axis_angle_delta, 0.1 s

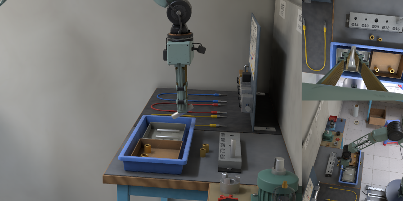R 879 70 136, 6 5 -100, -6 -100 -5, 19. Camera 974 -1686 609, -11 96 -25, 99 12 1

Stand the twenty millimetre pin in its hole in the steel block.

position: 2.4 -1.7 0.0; rotation: -0.10 -0.99 -0.03 9.6; gripper: 0.0
